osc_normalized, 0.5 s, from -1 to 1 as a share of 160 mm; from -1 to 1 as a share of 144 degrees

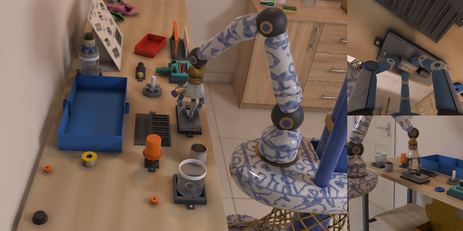R 373 -203 55, 1 -1 -100, 2 -100 1, 30, tips 0 -23 145, 20 12 146, -20 12 145. Base. Camera 574 1213 994, -8 -83 -56, -100 3 9

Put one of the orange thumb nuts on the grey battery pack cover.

[0.048, 0.087, 0.305, 0.000, -0.001, 0.016, 0.46, 0.000, -0.030, 0.004, 0.021, 0.011, 0.003, -0.029, 0.021, 0.006, 0.000, 0.000, 0.000]
